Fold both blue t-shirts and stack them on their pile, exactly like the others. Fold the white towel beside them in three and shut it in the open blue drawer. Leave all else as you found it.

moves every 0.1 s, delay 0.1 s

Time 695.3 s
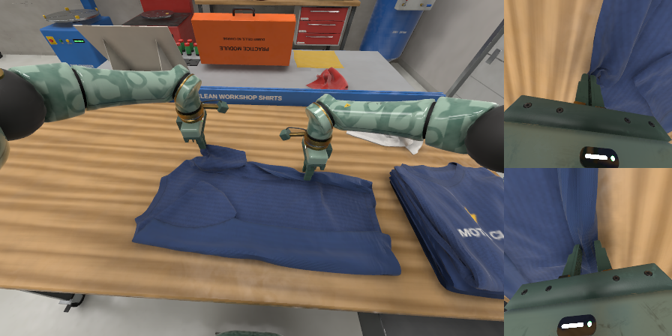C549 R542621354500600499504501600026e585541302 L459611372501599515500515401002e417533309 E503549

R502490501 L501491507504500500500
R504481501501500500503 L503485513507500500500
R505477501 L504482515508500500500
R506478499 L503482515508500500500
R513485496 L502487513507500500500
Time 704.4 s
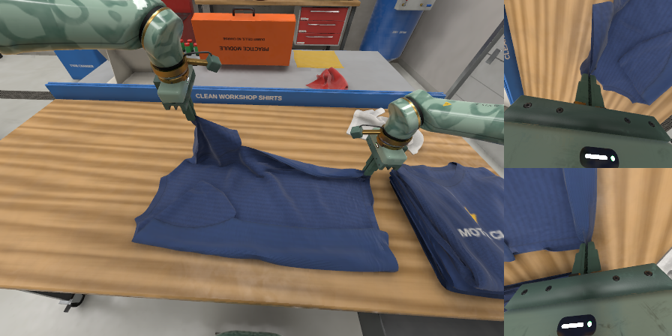C549 R586614351501600509504491600003e613536284 L459578363501598522495522403002e408512301 E503549

R500501494504501500500 L497508467494501500500
R500501494504501500500 L497508467494502501500
R500501494504501500500 L497508467495502501500
R501501494504501500500 L497509468495501500500
R501501494504500500500 L497513470497501500500
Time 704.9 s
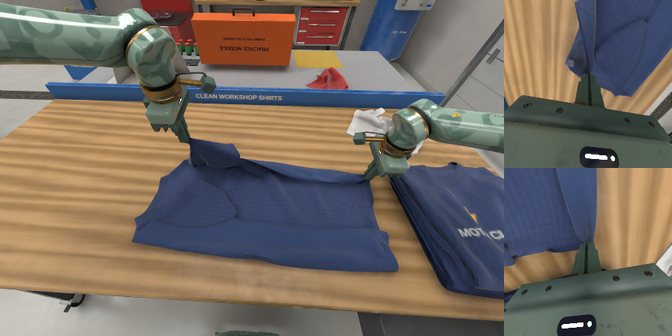C549 R586615348501599516506484599003e618536280 L457583345501599513492513401002e400511297 E503549

R500501494504500500500 L497518473500501500500
R500502494505501500500e505498494 L498520474501501500500
R500502494505501500500e506498492 L498520475501501500500
R500501494505501500500 L498520475501501500500
R500502494505501500500 L498521476501501500500
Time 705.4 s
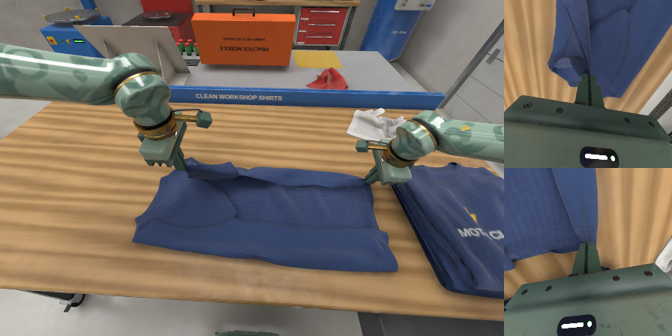C549 R586616345501597525507475597003e622536275 L456594330501599513491513401002e393516294 E503549

R501503494505501500500 L499525480
R501504494506501500500 L500528484500501500500
R501505494507501500500 L500531486e502512505
R500504494507501500500 L501530487500501500500e504513506
R500504495506501500500 L500527491
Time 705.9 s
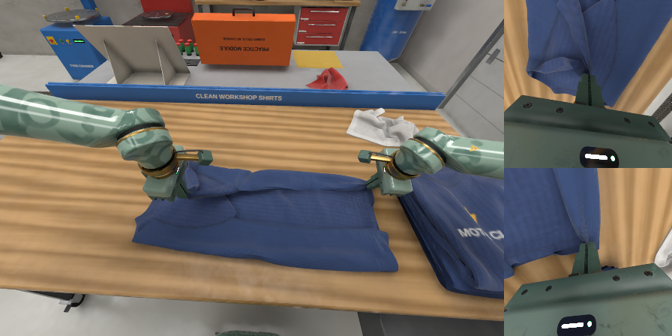C549 R587618342502594535509465593003e625538270 L455608322501599514489514402002e392521295 E503549

R500504496505501500500 L499524493
R500505496505501500500 L499523495
R500504496505501500500 L500521496
L500512497
hold
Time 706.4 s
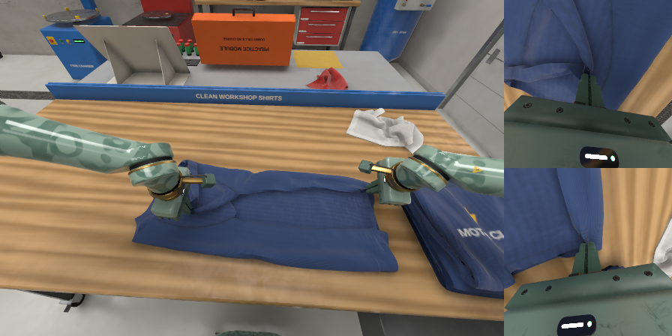C549 R587621340502590543510457590003e627540267 L455620318501599514489514402002e393529297 E503549

L499500499
hold
hold
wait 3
R500502493505500500500 L499507493504500500500
R501503487508500501510 L498513486507500500510
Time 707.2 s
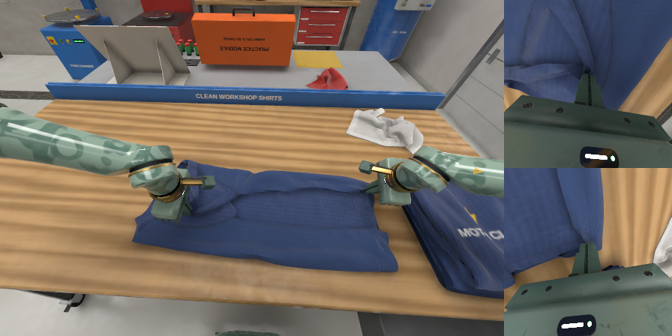C549 R587621340502590543510457590003e627541266 L455621318501599514489514402002e393530297 E503549

R501502488506500501506 L499509487505500500507
R500500494502500500511 L500503493502500500508
R499499498
R499499496500500500506 L499500497500500500504
R500498486498500500500 L498497487498500500500
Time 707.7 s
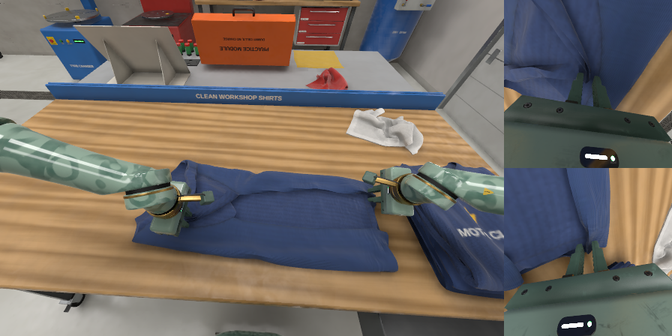C549 R587622336502587550511450586016e630542261 L455624314501598521489521403018e392533297 E503549

R501495479496500500504 L498494480496500500504
R500487484493501500500 L498486486495498500500
R499479493490500501504 L498478496495496500504
R498475499488500501500 L497474501495496500500
R496475499488501501500 L497474502496495500500
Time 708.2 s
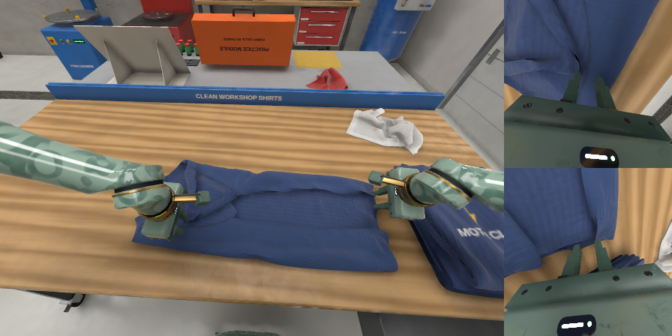C549 R587616329502591541511459590026e631539258 L454619308501599514492514401028e390529295 E503549

R491477495490506501500 L495477504496491499500e494487492
R486480491492511501504 L493482507497487499504e495489493
R483482489493513502500 L492483509498485499500
R482483490493514502503 L492484508498484499500
R483482490493514502500 L493484508497484499500
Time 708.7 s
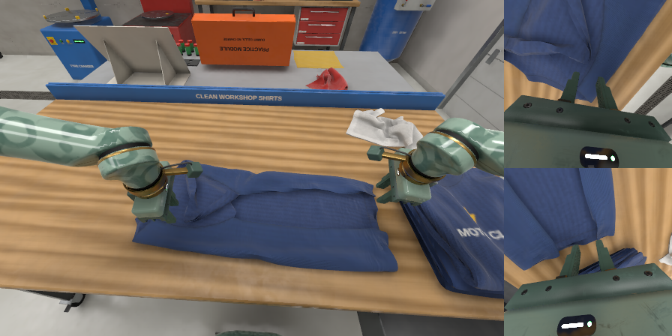C549 R581605326503597525525475594030e629534263 L451607311500600508511508401032e386523291 E503549

R483482489493514502500e493487511 L492483509497485500504
R483482489494514502500 L492483509498485500500
R483482489494513502504 L493483508498485499500
R482482489493513502500 L493484508498485499500
R482483489493514502503 L493484508498485499504
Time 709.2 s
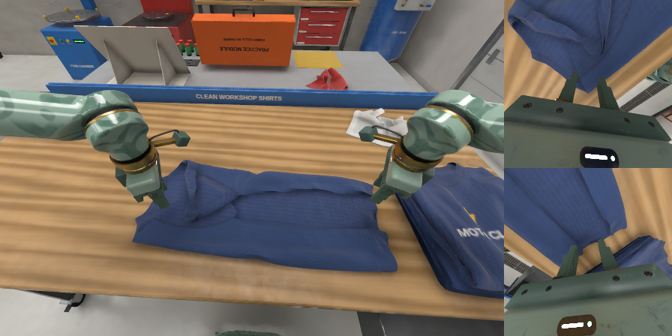C549 R571595320503599511551489585037e624528270 L446598317500600503542503409036e383520287 E503549

R482483490493514502500 L493483509498485499500
R484483490494512502500 L493484508498486500500
R490489494496508502500 L496491504498491500500
L499497501
R500500499
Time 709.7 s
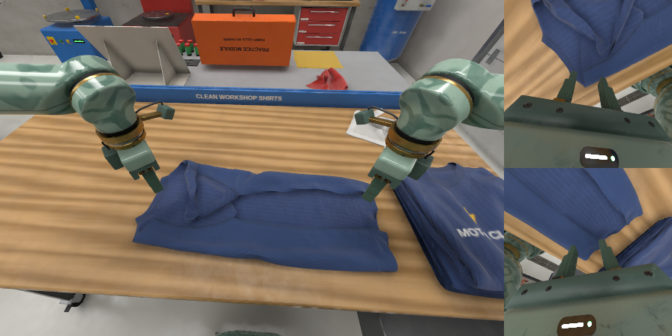C549 R564588315500600500568499574040e622525274 L444591321500600500561499420040e382519285 E503549

hold
hold
B500504498
B499511494
B498520489
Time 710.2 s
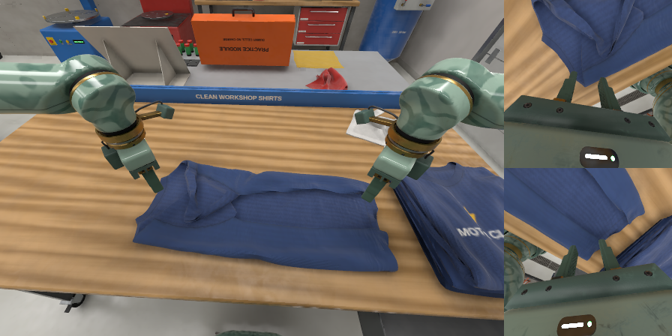C549 R563588315500600500568500574040e622525274 L443591320500600499561499420040e382519285 E503549

B497528485
B496535481
B496541478
B496546475
B495550473
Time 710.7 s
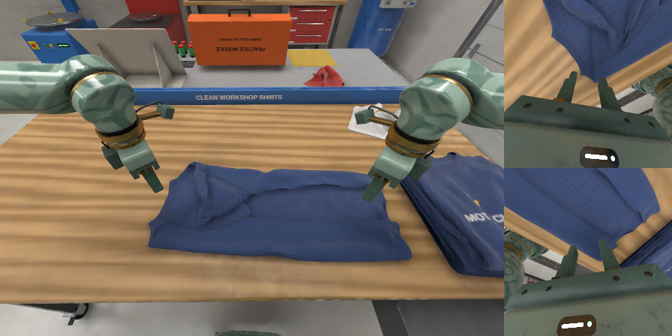C549 R563588315500600500568500574040e623525275 L443591321500600499561499420040e384519284 E503549

B495553472
B495555471
B495556470
B495556470
B495554471
